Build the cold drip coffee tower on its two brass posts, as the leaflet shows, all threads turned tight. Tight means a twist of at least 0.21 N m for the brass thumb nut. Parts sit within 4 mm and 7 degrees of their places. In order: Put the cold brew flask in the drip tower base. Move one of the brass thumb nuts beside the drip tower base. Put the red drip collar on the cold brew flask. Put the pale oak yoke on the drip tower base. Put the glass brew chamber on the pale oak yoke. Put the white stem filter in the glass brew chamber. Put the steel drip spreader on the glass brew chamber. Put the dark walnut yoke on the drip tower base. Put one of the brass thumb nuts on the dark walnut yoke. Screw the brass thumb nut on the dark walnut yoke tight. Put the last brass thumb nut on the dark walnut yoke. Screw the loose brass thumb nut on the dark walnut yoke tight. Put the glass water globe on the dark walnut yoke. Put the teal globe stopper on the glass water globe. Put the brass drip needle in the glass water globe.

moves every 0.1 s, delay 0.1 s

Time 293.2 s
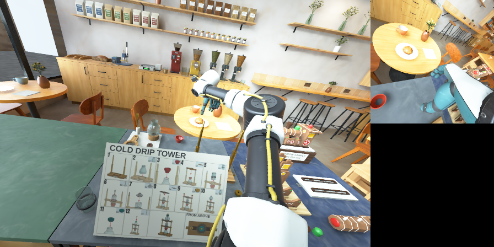C528 R542574433494600506564500576081t515499624i523594625m507594625r490540566l479539560e558531333 E443523

B530511503
B525509503
B520507502
B515505502
B509503501
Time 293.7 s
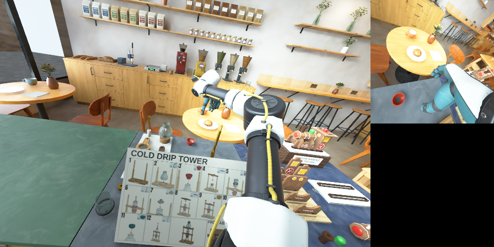C528 R542574433494600506564500576081t515499624i523594625m507594625r490540566l479539560e559531333 E443523

hold
hold
hold
hold
hold
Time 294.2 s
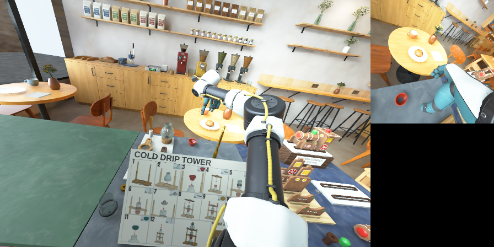C528 R542574433493600506565500576081t515499624i523594625m507594625r490540566l479539560e557532333 E443523

R498507498
R496516499500499499500
R494528500499498499500
R492535500499498499500
R489543501498497498500
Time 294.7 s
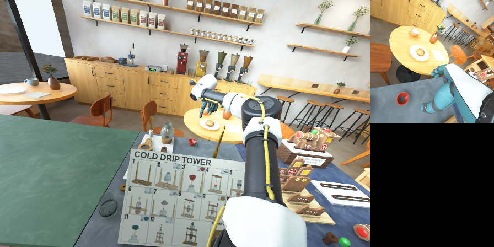C528 R540581434494600505563500577081t515499624i523594625m507594625r490540566l479539560e557534334 E443523

R487546501498497498500
R487547501499497498500
R487547501499497498500
R488544501499497498500
R490538501499497498500
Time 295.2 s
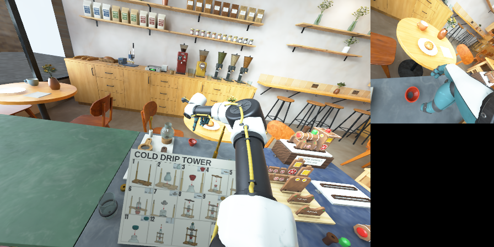C528 R534606436498600501559500581081t515499624i523594625m507594625r490540566l479539560e548538338 E443523

R494530500
R497521499
R499510497500499500500
R500502497
hold
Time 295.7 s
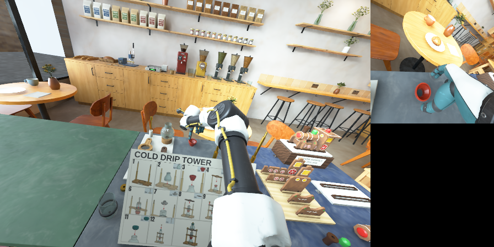C528 R531621437500600500557500582081t515499624i523594625m507594625r490540566l479539560e538542341 E443523

hold
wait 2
R501497497
R501496497
hold
hold
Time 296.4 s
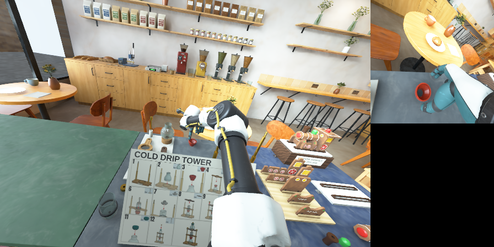C528 R531621437500600500556500583081t515499624i523594625m507594625r490540566l479539560e538542341 E443523

hold
R501506496
R502515495
R502521496
R501521497t500507500i500493500m500494500
R500517497t500513500i500487500m500488500
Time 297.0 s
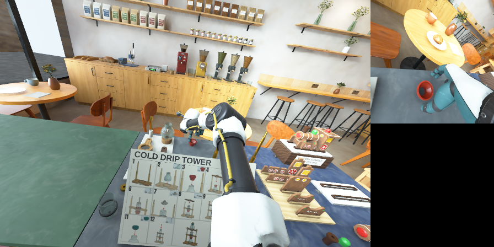C528 R531627436500600500556500583081t515499624i523594625m507594625r490540566l479539560e536544342 E443523

R500512496t500513500i500488500m500488500
R501505497t500512500i500488500m500488500
Rt500502500i500499500m500499500
Rt500507500i500497500m500498500r500501498l500501498
Rt501514499i500495500m500496499r500500497l501500497
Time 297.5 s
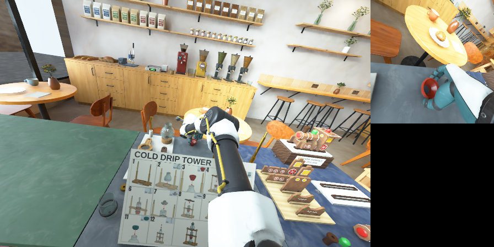C528 R531633436500600500556500583055t515511624i523581625m507581625r490540566l479539560e533548342 E443523

R500498497t501517498i500492499m499493498l501500497
Rt501517497i499489499m499491498r500500497l501501497
Rt501517497m500491498r500500497l501500497
R501498496i499489499r500500497l500500498
Rt502517498r500500497l500500498
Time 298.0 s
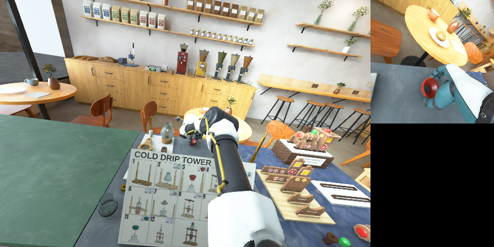C528 R531633436500600500556500583051t515514624i523580625m506580625r490540561l479539555e533548342 E443523

Rr500500497l500500498
R501496497
R500489497r500501498l500501498
R500479497501499500500
R499467495501496500500
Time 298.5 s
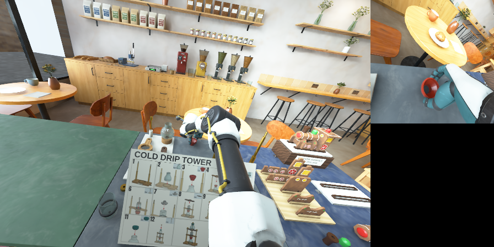C528 R531631436500600500556500583051t515514624i524580625m507579625r491540558l479540552e534547342 E443523

R498459493500492500500t502518497r499501499l500501499
R496451492500489500500
R495448492500488500500
R494446492500488500500i499490499r500501499l500501500
R493446491499488500500
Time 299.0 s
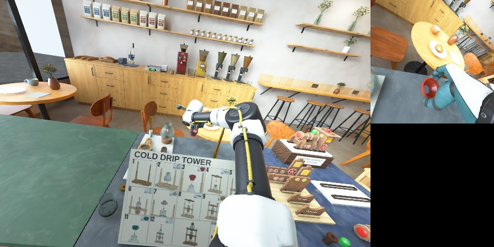C528 R529609434500600501542499591051t516514624i524580625m507579625r490542557l478541551e551540338 E443523

R493447491499488500500
R493446491500487500500
R494446492500487500500
R494447492500488500500
R493446492500488500500
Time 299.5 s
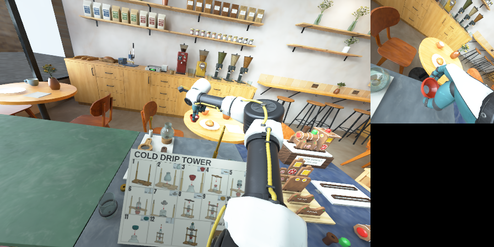C528 R525582431501600500521500598051t516514624i524580625m507579625r490542556l478542551e559535333 E443523

R493446491500488500500
R494448492500488500500
R495453493500489501500
R495462494500491501500
R496471494500494500500
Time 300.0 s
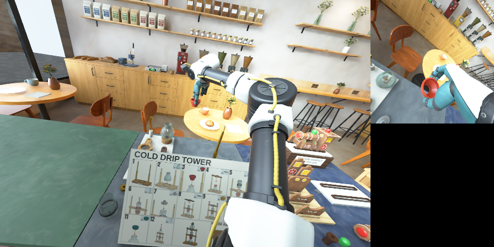C528 R522556428500600500500500600051t516514624i524580625m507579625r490542556l478542551e555521329 E443523

R498483496500497500500
R500493497500499500500
hold
hold
hold
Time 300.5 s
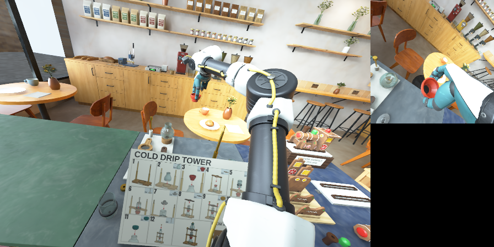C528 R521551428500600500496500600051t516514624i524580625m507579625r490542556l478542551e552516327 E443523

hold
hold
R501499498
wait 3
B500501499
Rt500518497m500493499r500501500 B500505493
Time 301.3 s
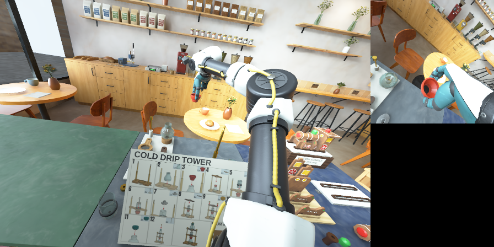C528 R521551428500600500496500600051t516514624i524580625m507579625r490542556l478542551e552516327 E443523

R500498497 B501513481
B503523467
B504533454
B505542443
B506547435
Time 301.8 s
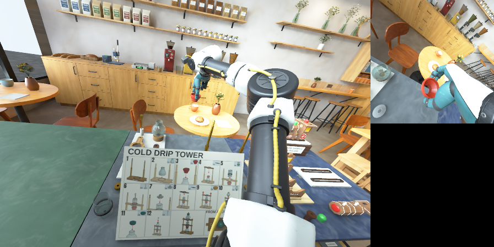C528 R520551427500600500496500600051t514514624i524580625m507580625r490543556l478542551e551516328 E443523

B507552427
B508554424
Rt502518498 B508554423
B508553425
B507550429
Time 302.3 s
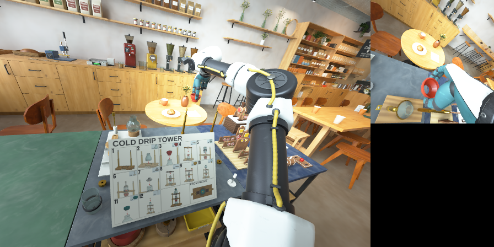C528 R521551428500600500496500600051t514514624i524580625m507580625r490543556l478542551e550516331 E443523

B506544437
B505537448
B504530458
B502520472
B501510486
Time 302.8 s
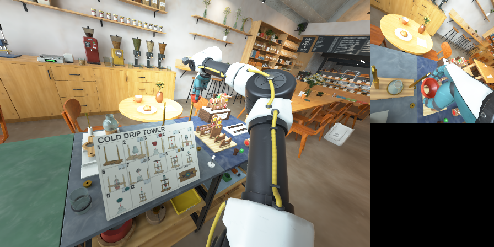C528 R521551428500600500496500600051t515514624i524580625m507580625r490543556l478542551e551516330 E443523

Rt503518497
hold
hold
hold
hold
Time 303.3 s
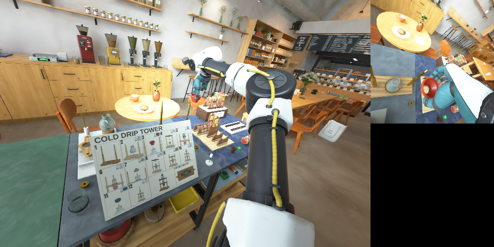C528 R521552428500600500496500600051t516514624i524580625m507580625r490543556l478542551e551516327 E443523

hold
hold
hold
hold
hold
R495504499500498500500
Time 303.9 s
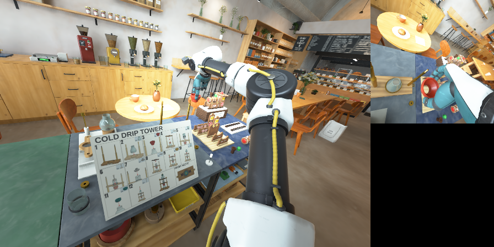C528 R521551428500600500496500600051t516514624i524580625m507580625r490543556l478542551e552516327 E443523

R488511501500496500500
R480520504500494500500
R475526505500491500500
R471532505500490500500
R469535505501490500500t500518497m500493499
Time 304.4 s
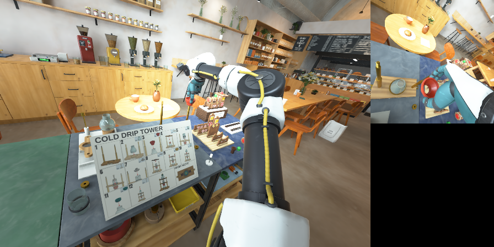C528 R513560430500600500487500599051t516514624i524580625m507580625r490543556l478542551e547517329 E443523

R469539504501490501500
R472541504500491501500
R479543505500492501500
R485545506501493500500
R493543506501494500500
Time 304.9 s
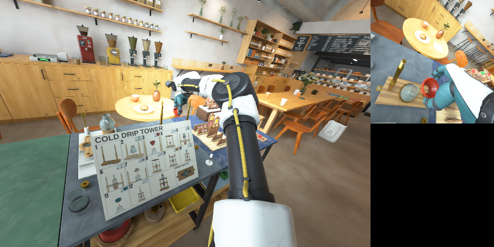C528 R498581434500600500470501596051t515514624i524580625m507580625r490543556l478542551e534522334 E443523

R498539504500495501500
R501530501500496501500
R501521499
R501509497501499500500
R501502496
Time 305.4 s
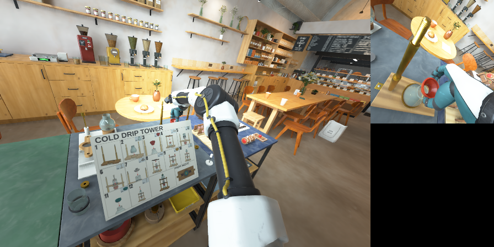C528 R497600437500600500463500593051t515514624i524580625m507580625r490543556l478542551e525531338 E443523

hold
hold
hold
hold
R501497495
hold
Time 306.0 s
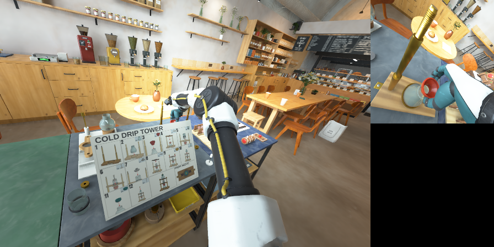C528 R497602437500600500462500593051t515514624i524580625m507580625r490543556l478542551e526532338 E443523

R501497495t503518497i498489498
hold
hold
R501501495499500499500
R501504494499500498500
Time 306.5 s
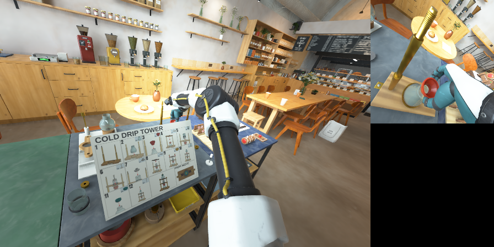C528 R497601437500600500462500593051t516514624i523580625m507579625r490543556l478542551e526531338 E443523

R500506495
R501505496500500499500t500518497
R501505496
R501506496
R501506496
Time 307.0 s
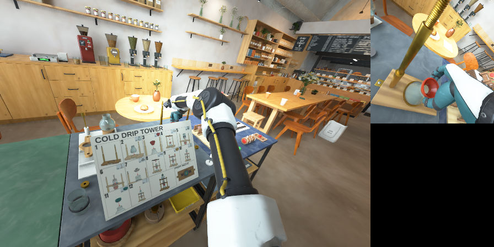C528 R497605436502600499462502593051t516514624i523580625m507579625r490543556l478542551e525533339 E443523

R500505497
hold
hold
hold
R501497496
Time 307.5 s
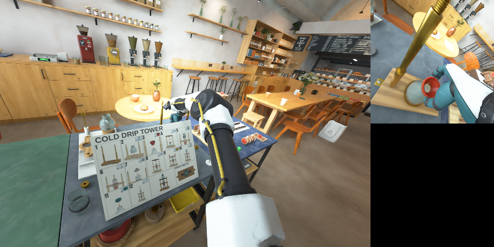C528 R497608436503600499462502593049t515515624i523579625m507578625r490543556l478542551e524535339 E443523

hold
hold
Rt500513499i500493500m500496500
Rt500504500i500498500m500499500
Rt500499500i500501500m500501500
Rt500497500i500503500m500503500
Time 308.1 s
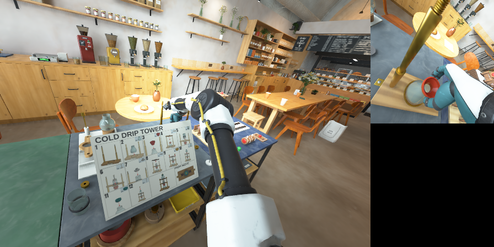C528 R497608436502600499462502593050t515514624i523580625m507579626r490543556l478542551e524534339 E443523

Rt500495500i499505500m500505500
Rt500489500i500511500m500511500r500498503l501498502
Rt500491500i500508500m500508500r500497504l500499503
Rt500495500i501504500r500498507l501498506
Rl500499503
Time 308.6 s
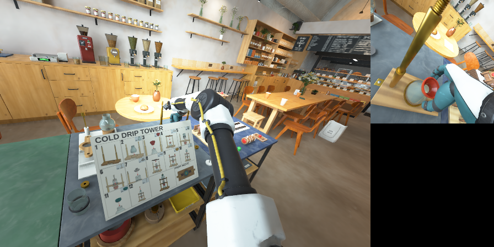C528 R497608436502600499462502593071t515504624i523590625m507589626r490541559l478541553e524534339 E443523

Rr500500504l501498503
Rr500500502l500499503
Rr500500502
hold
Rr500500501
R501495496
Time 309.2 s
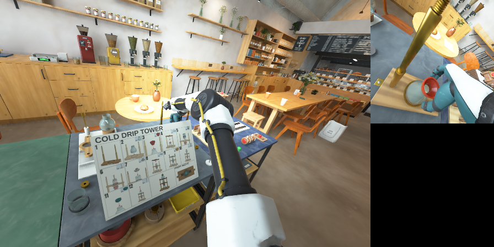C528 R497608436502600499462502593071t515504624i523590625m507589626r490540565l478539559e524534339 E443523

R501488496
R501480496t500494500i500506500m499506500
R503472493500504500500t500484499i500516499m499517500
R505466490500509499500
R509464486500512499500
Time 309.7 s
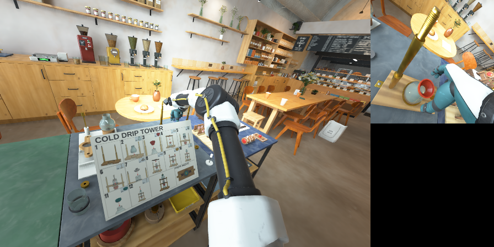C528 R497600435502600499466502594093t515493624i524602625m506601626r490540566l478539559e527531338 E443523

R512466483500513499500
R515466481500515499500
R516463480500516499500
R517461478500517499500
R518459477500518499500
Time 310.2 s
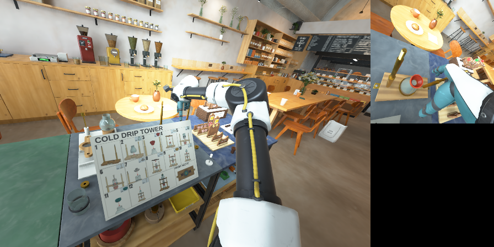C528 R504582428503600498491502600096t515488623i523606624m506606626r490540566l478539559e544523333 E443523

R518460477499518499500
R517460478498518499500
R517460479498518499500
R516461480499517498500
R514464482499515498500
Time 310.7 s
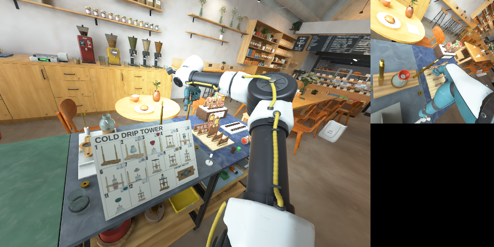C528 R513562418503600496524503597096t515488623i523606624m506606626r490540566l478539559e553518328 E443523

R511470485499512499500
R507480490499508500500
R504491494
hold
hold
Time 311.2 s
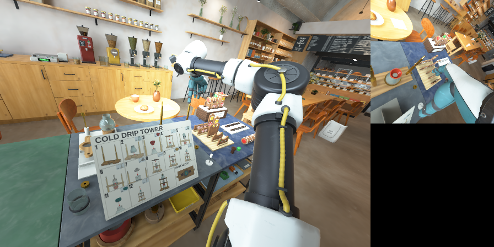C528 R517551413503600495538503592096t515488623i523606624m506606626r490540566l478539559e553512324 E443523

R500498498
hold
hold
R500498500
hold
hold
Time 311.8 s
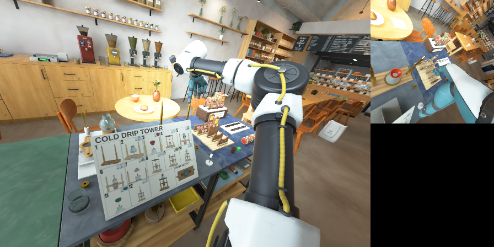C528 R517551413504600495538504592096t515488623i523606624m506606626r490540566l478539559e552512324 E443523

hold
hold
B501500502
B504499510
B508498523
B513497538
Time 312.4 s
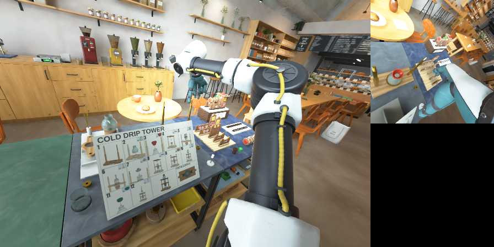C528 R516551413503600495538504592096t515488623i523606624m506606626r490540566l478539559e552512324 E443523

B518496550
B523495561
B526494569
B527494573
B528494576
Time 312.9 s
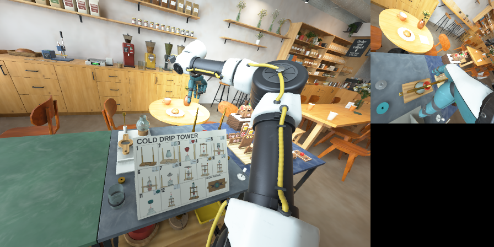C528 R516552413504600495538504592096t515488623i523606624m506606626r490540566l478539559e555512322 E443523

B527495576
B526495573
B525495568
B522495559
B517496548
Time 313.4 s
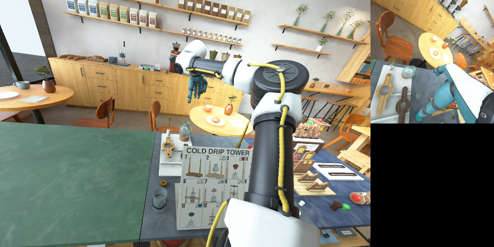C528 R516551413504600495538504592096t515488623i523606624m506606626r490540566l478539559e555511322 E443523

R502497498500500500500 B513497535
B508498522
R501498497
hold
hold
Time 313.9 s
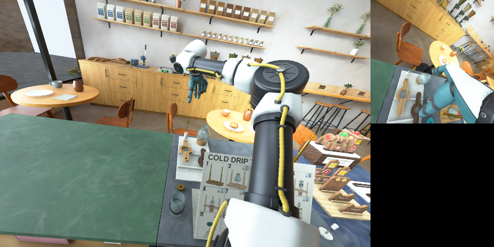C528 R517551413504600494538504592096t515488623i523606624m506606626r490540566l478539559e553511324 E443523

hold
hold
hold
hold
hold
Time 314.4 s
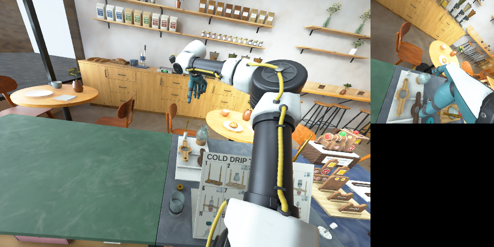C528 R516551413504600494538504592096t515488623i523606624m506606626r490540566l478539559e551511324 E443523

hold
hold
hold
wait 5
R501507498500503500500
R501516499500506500500
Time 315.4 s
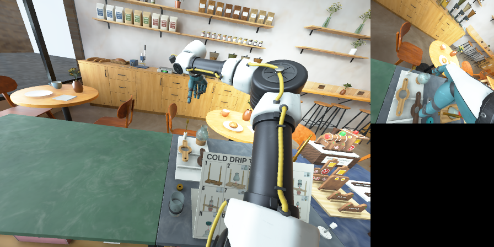C528 R516552413504600494538504592096t515488623i523606624m506606626r490540566l478539559e551511324 E443523

R501528499500509500500
R501536500500512499500
R502544499499515499500
R502547499499516500500
R502550499499516500500
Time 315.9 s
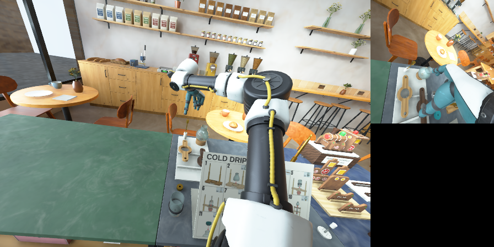C528 R517570414504600492557504582096t515488623i523606624m506606626r490540566l478539559e551517328 E443523

R502550500499516500500
R502550500499517499500
R502549500500517499500
R502549499500516500500
R502548499499516500500
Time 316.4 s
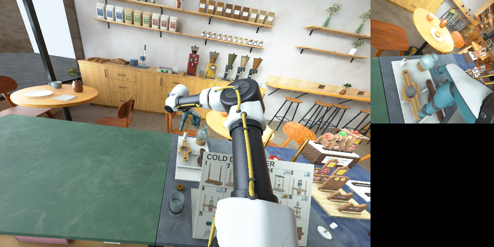C528 R518598414502600490579505562096t515488623i523606624m506606626r490540566l478539559e542524334 E443523

R502545499499515500500
R501540499500514500500
R502532499500511500500
R501523499500508500500
R501511498
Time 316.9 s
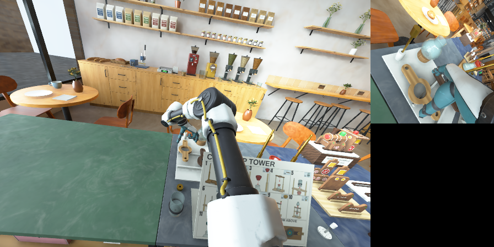C528 R519619415499599489591506541096t515488623i523606624m506606626r490540566l478539559e525533339 E443523

hold
hold
hold
hold
R500498498
hold
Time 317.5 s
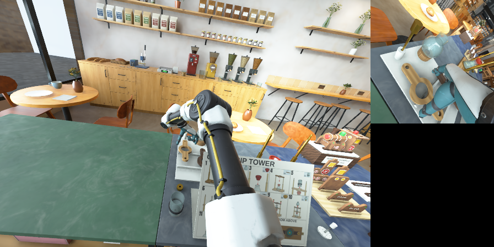C528 R519622415499599489592506539096t515488623i523606624m506606626r490540566l478539559e523535339 E443523

hold
hold
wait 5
R501506498
R502514497500501500500
R501520497
